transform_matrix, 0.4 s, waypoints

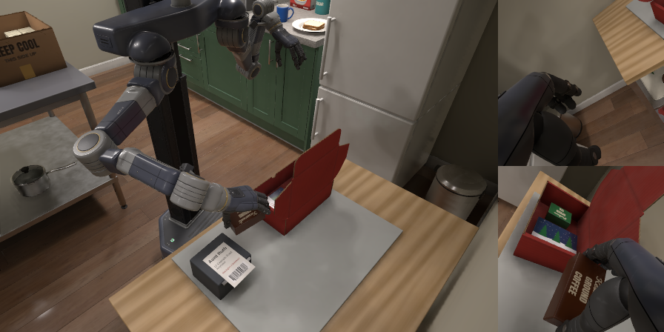R 473 -364 942, 2 16 -99, 46 88 15, 94, tips 15 -5 125, 21 106 124, 4 101 126, -12 102 122, -28 99 105. L 266 322 1059, 14 -3 -99, -98 16 -14, 69, tips 15 -11 124, 21 -103 125, 4 -88 125, -13 -88 121, -28 -105 102. Base. Camera 793 -863 1618, -39 65 -65, 86 51 -1
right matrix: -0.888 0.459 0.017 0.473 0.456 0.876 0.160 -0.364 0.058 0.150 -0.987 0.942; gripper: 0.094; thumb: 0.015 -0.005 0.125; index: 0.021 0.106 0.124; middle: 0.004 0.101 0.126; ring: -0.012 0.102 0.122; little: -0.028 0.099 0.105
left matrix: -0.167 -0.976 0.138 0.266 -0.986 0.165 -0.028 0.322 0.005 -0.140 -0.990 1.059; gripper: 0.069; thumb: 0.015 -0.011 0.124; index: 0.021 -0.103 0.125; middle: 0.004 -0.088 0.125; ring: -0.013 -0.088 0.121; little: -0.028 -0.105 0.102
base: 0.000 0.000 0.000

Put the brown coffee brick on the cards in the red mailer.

right matrix: -0.932 0.363 -0.002 0.486 0.362 0.928 0.085 -0.274 0.032 0.078 -0.996 0.933; gripper: 0.079; thumb: 0.014 0.012 0.127; index: 0.021 0.096 0.127; middle: 0.004 0.096 0.126; ring: -0.012 0.099 0.122
left matrix: -0.167 -0.976 0.137 0.267 -0.986 0.165 -0.030 0.322 0.007 -0.140 -0.990 1.059; gripper: 0.061; thumb: 0.015 -0.015 0.124; middle: 0.004 -0.080 0.125; ring: -0.013 -0.080 0.121; little: -0.028 -0.104 0.102
